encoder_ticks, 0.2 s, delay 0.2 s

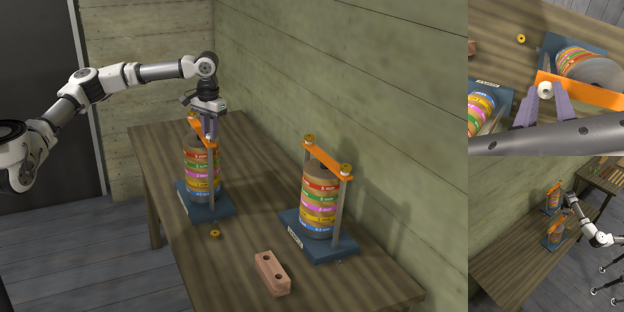R joints -46 104 83 81 76 99 124, 811 39 1081, 0 -1 -100, -33 94 -1, 23. Torso joints 664. Base. Camera 255 -1035 1673, 45 75 -49, 86 -52 0
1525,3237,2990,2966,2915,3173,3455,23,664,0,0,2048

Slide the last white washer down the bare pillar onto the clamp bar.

1522,3224,2999,2978,2925,3159,3451,38,664,0,0,2048
